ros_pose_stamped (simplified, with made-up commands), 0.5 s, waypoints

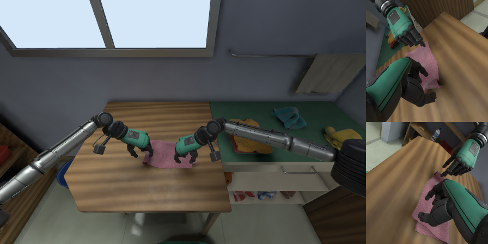R 427 -9 832, -1 0 -100, 0 100 0, 20, tips 15 22 125, 15 71 126, 6 43 74, -10 40 66, -22 39 60. L 452 169 837, 0 0 -100, -4 100 0, 29, tips 15 -17 124, 15 -77 125, 6 -44 74, -10 -40 66, -22 -39 59. Base. Head 0 41. Camera 109 0 1375, 71 0 -70, 0 -100 0
right_pose: {position: {x: 0.4268, y: -0.0089, z: 0.8321}, orientation: {x: 0.001, y: -1.000, z: -0.002, w: 0.005}}
right_gripper: {position: 0.0198}
right_thumb: {thumb_x: 0.0152, thumb_y: 0.0225, thumb_z: 0.1248}
right_index: {index_x: 0.0152, index_y: 0.0712, index_z: 0.1257}
right_middle: {middle_x: 0.0064, middle_y: 0.0434, middle_z: 0.0743}
right_ring: {ring_x: -0.0100, ring_y: 0.0404, ring_z: 0.0665}
right_little: {little_x: -0.0217, little_y: 0.0391, little_z: 0.0600}
left_pose: {position: {x: 0.4519, y: 0.1695, z: 0.8375}, orientation: {x: 0.018, y: -1.000, z: -0.001, w: 0.001}}
left_gripper: {position: 0.0285}
left_thumb: {thumb_x: 0.0149, thumb_y: -0.0168, thumb_z: 0.1243}
left_index: {index_x: 0.0152, index_y: -0.0772, index_z: 0.1253}
left_middle: {middle_x: 0.0060, middle_y: -0.0435, middle_z: 0.0744}
left_ring: {ring_x: -0.0099, ring_y: -0.0401, ring_z: 0.0662}
left_little: {little_x: -0.0216, little_y: -0.0392, little_z: 0.0594}
base: {forward: 0.0000, left: 0.0000, turn_left: 0.000}
head: {pan: 0.000, tilt: 0.723}

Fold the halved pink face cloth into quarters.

right_pose: {position: {x: 0.4267, y: -0.0042, z: 0.8003}, orientation: {x: 0.001, y: -1.000, z: -0.002, w: 0.002}}
right_gripper: {position: 0.0196}
right_thumb: {thumb_x: 0.0151, thumb_y: 0.0227, thumb_z: 0.1247}
right_index: {index_x: 0.0151, index_y: 0.0707, index_z: 0.1256}
right_middle: {middle_x: 0.0064, middle_y: 0.0435, middle_z: 0.0744}
right_ring: {ring_x: -0.0101, ring_y: 0.0404, ring_z: 0.0666}
right_little: {little_x: -0.0215, little_y: 0.0391, little_z: 0.0601}
left_pose: {position: {x: 0.4512, y: 0.1665, z: 0.7985}, orientation: {x: 0.019, y: -1.000, z: -0.001, w: 0.000}}
left_gripper: {position: 0.0274}
left_thumb: {thumb_x: 0.0148, thumb_y: -0.0173, thumb_z: 0.1243}
left_index: {index_x: 0.0152, index_y: -0.0773, index_z: 0.1253}
left_middle: {middle_x: 0.0057, middle_y: -0.0437, middle_z: 0.0737}
left_ring: {ring_x: -0.0100, ring_y: -0.0403, ring_z: 0.0657}
left_little: {little_x: -0.0214, little_y: -0.0392, little_z: 0.0595}
base: {forward: 0.0000, left: -0.0001, turn_left: 0.000}
